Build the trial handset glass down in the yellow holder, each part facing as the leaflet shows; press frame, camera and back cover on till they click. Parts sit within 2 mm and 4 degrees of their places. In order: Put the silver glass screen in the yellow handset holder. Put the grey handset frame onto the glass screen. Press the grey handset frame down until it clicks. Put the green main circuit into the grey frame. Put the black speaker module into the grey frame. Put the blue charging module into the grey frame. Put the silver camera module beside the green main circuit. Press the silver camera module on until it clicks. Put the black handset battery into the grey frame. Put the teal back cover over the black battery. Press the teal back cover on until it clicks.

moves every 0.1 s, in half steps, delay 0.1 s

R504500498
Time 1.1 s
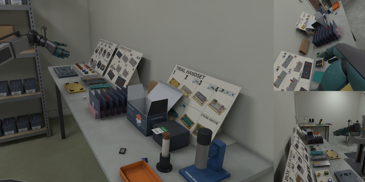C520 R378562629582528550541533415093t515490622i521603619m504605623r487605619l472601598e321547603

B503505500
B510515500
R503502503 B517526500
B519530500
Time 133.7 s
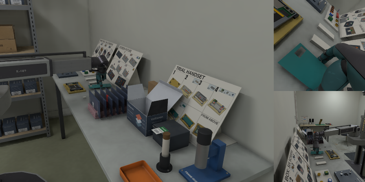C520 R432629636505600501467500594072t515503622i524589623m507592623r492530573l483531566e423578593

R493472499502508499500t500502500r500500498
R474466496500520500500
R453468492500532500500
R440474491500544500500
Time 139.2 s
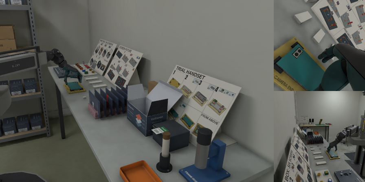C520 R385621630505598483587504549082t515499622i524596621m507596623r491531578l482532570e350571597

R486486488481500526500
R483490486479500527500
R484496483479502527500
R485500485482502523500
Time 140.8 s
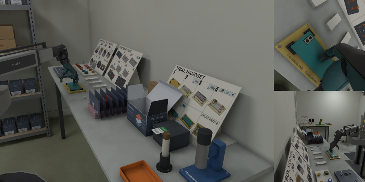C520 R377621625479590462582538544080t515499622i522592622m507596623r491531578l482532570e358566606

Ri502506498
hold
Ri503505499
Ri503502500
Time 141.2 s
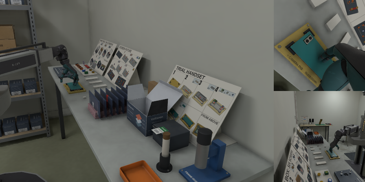C520 R378621625479590462582537544079t515499622i522592622m507596623r491531578l482532570e358566605

Ri503500501
hold
hold
R498516494
R497510493
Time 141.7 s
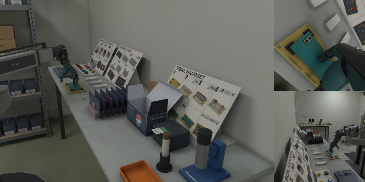C520 R378621625479590462582537544079t515499622i523591622m507596623r491531578l482532570e358566605

R497496493497502508500i503501499
R499478494502504506500
R500450496514508498500t500496500i501503499m500503500
R503430497528512490500t500493500i499509498m500507500
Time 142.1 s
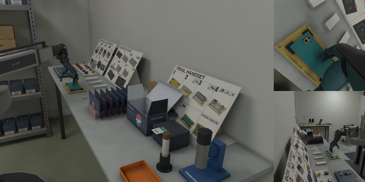C520 R377618624477591465582537543080t515499622i525592622m507596623r491531578l482532570e358564604

R504422500539518483500t500491500i498511498m500509500
R508422508545522478500
R515428520550524474500
R520438531551524472500
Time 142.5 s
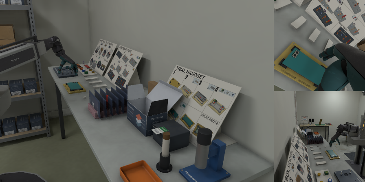C520 R378601627488599496591513538093t515490622i524603619m507605623r491531578l482532570e352553593

R524452540548522470500
R528464545547522469500
R525478542541520469500
R519488533533516475500
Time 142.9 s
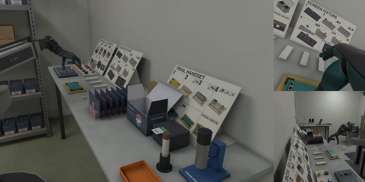C520 R384592637511595529596483522093t515490622i524603619m507605623r491531578l482532570e345553588

R511496521521510484500
R507498510513506490500
hold
hold
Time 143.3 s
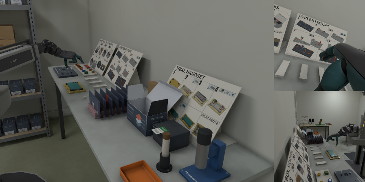C520 R386591641523588541595470512093t515490622i524603619m507605623r491531578l482532570e342559590

hold
hold
hold
hold
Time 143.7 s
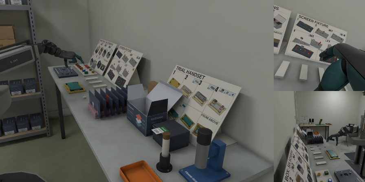C520 R386591641523588541594470512093t515490622i524603619m507605623r491531578l482532570e342559590

hold
hold
hold
hold
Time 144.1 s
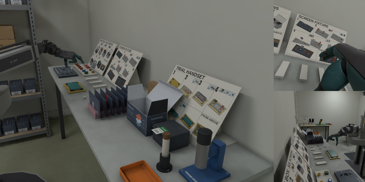C520 R386591641523588541594470512093t515490622i524603619m507605623r491531578l482532570e342559590

done
